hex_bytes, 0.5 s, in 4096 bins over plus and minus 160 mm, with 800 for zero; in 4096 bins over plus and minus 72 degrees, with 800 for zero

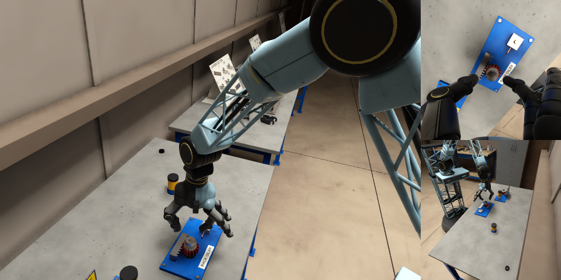R -18 650 635, -6 100 5, 99 6 10, 52, tips 0 -39 175, 30 117 164, 0 36 178, -30 114 165. Base. Camera 773, 3 49 87, 100 -6 0

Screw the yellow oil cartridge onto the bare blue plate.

ACE79872888396E32DA568008008008008347D68008008008008397E2800800800
